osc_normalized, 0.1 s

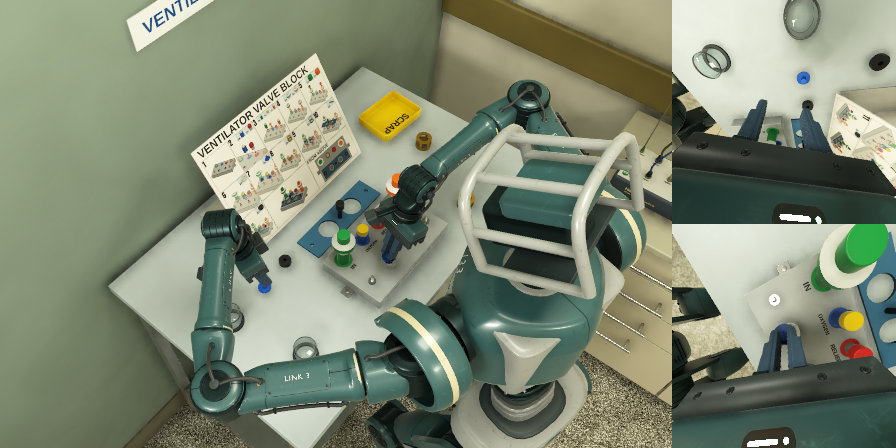R 342 21 101, 0 26 -97, 100 3 1, 10. L 442 294 149, -3 -25 -97, 99 -12 0, 47. Base. Camera -213 564 1299, 47 -33 -82, -59 -81 -1

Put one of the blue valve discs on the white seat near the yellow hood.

[0.012, -0.016, -0.017, -0.002, -0.005, -0.009, 0.86, 0.000, 0.000, 0.000, 0.000, 0.000, 0.000, 0.15, 0.000, 0.000, 0.000]
